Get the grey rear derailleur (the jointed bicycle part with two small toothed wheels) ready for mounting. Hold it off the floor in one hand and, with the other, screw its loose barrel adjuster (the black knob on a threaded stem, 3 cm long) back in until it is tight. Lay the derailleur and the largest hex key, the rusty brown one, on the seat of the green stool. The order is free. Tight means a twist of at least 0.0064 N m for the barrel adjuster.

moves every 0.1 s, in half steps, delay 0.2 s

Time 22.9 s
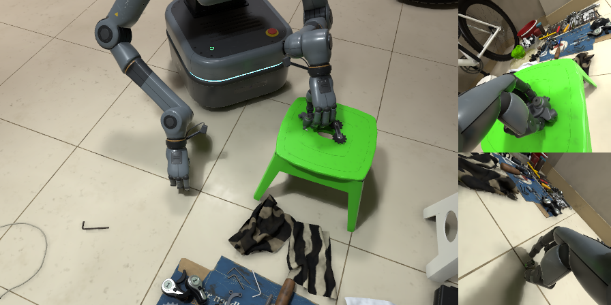C555 R464758405500600501503501400013t517526624i525567625m506544575r487540567e407677493 L563704428500600500473500596025t517475623i525433624m506436624r486438621e578689533

Rt500505500i500495500 Lm500511497
hold
Rt500505500i500494500 Li499516495r500505498
Rt500504500i500494500
Rt500504500i500494500
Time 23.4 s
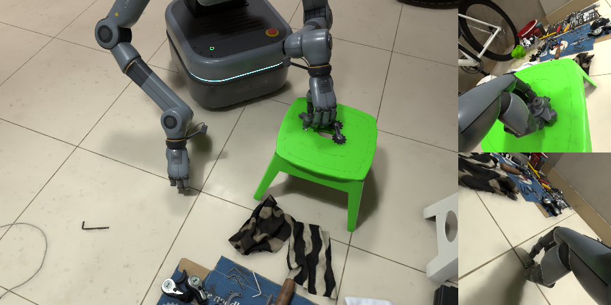C555 R464758405500600501503501400008t517529624i525564625m506544575r487540567e407677493 L564704428500600500473500596024t516475623i525433624m506436625r486438621e578689533

Rt500504500i500494500
Rt500501500i500498500
Rt500505498i499494497m500500499r500500499
Rt501510496i499489495m500500497r500500497
Rt502513495i499487494
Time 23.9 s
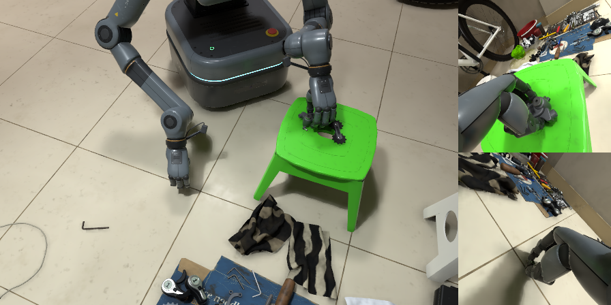C555 R464758405500600500503500400002t517532624i524558626m506544575r487540567e407677493 L564704428500600500473500596024t516475623i525433624m506437625r486440621e578689533

Rt502513496m500500497r500500497
Ri499488496m500500497r500500497
Rm500500497r500500497
Rt503512497m500500497r500500497
Lt504473491r500502499
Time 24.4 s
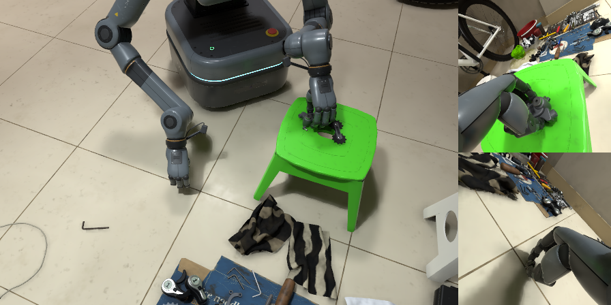C555 R464758405500600501503501400000t516534623i524557624m506544571r487540563e407677493 L564704428500600500473500596024t516475623i525433624m506437625r486440621e578689533

R502486499i499488495m500500497r500500497 L500488500
R502462499 L500468500
R508438498500496496500 L496446497497500504500t504471491i499517495m500510496
R520418499500488491500t504512496m500500497r500501498 L487436493497498511500t504468488i498519494m500512495
R529406496500482487500e463448481 L477438487493498517500t505464486i498521493m500513494r500503499e496490475
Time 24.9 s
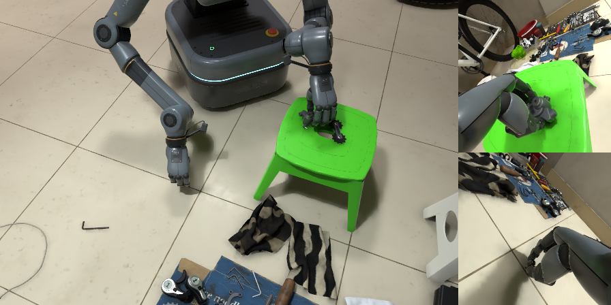C555 R464755405500600501503501400000t515534623i524557625m506544567r487540559e406675492 L564703428499600500473500596024t517475623i525433624m506437625r486440621e578689532

R537400494502478483500 L472448481490498523500t505463485i498522492e506490481
R539398493502476483500m500501499r500501499 L467466481490496528500e513492491
R539400493502476483500 L465476480488496529500e512494498
R539398493502476483500 L465480480488496529500e503500501
R539400493501476481500 L465486480489496531500e496504505
